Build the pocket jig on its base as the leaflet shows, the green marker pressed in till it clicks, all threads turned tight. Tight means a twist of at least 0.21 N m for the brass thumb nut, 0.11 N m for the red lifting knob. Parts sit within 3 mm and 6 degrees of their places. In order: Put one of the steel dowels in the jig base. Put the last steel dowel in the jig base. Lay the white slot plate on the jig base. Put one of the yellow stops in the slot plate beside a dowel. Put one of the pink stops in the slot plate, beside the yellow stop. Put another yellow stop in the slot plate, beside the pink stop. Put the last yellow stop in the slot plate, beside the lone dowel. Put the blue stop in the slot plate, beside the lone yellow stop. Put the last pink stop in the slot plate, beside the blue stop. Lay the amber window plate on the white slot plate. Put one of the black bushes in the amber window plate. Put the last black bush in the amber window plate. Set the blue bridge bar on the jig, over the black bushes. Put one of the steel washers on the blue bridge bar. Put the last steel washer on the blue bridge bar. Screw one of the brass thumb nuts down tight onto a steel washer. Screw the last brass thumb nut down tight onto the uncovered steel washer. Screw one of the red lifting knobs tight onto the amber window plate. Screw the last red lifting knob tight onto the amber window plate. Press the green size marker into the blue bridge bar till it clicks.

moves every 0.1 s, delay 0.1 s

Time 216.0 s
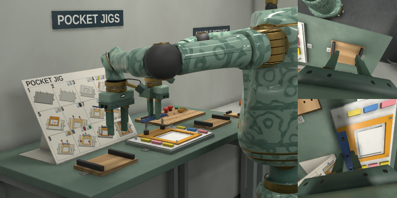C511 R503608672501600499577499436023e554540720 L473598587501600500437500423050e507537522

hold
R501503500
R500507500
R500507500
R500504501
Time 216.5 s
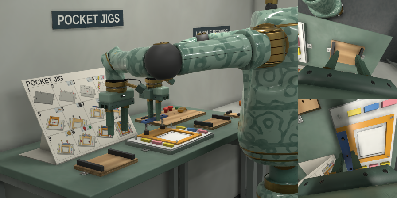C511 R503610672501600498577498436023e554541720 L473598587501600500437500423050e507537522

R501504501
R501505500
R500506500
R500507500
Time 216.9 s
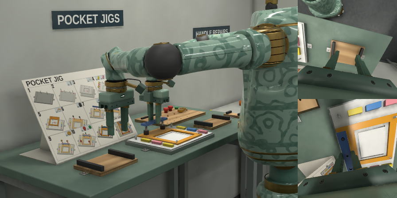C511 R503612672500600498577499436023e554542720 L473598587501600500437500423050e507537522

R501508499
R501508499
R501506500
R500505500
